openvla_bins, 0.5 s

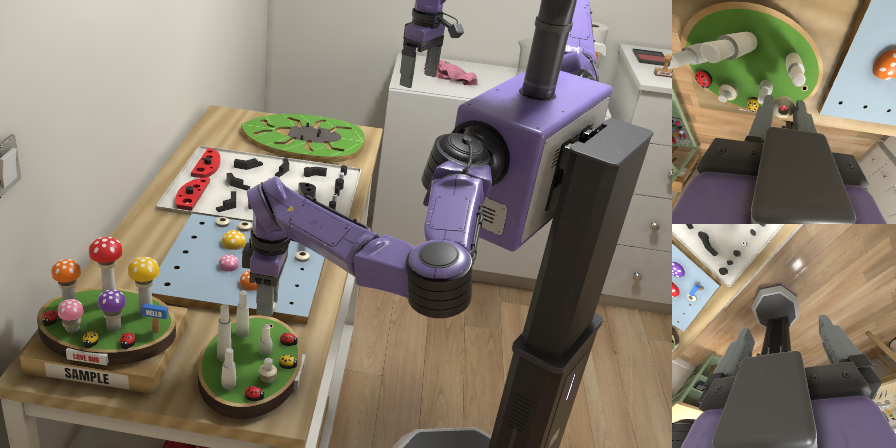R 191 -341 1789, -8 85 52, 61 -37 70, 94. L -125 143 1410, -9 85 53, 15 -51 85, 31. Camera 983, 8 -85 -52

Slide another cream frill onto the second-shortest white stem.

128 128 128 128 128 128 255 129 136 119 128 128 128 0
